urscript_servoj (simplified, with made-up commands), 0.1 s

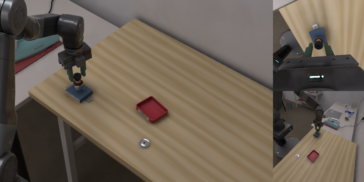R joints -19 40 82 0 58 129, 571 107 98, 0 0 -100, 94 -35 0, 40. Torso joints 414. Camera -334 -731 1254, 59 38 -71, 55 -84 1
servoj([-0.3299, 0.6970, 1.4322, 0.0022, 1.0086, 2.2583])
rq_move(162)
set_torso([0.414])

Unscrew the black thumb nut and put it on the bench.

servoj([-0.3309, 0.6981, 1.4330, 0.0006, 1.0072, 2.7575])
rq_move(255)
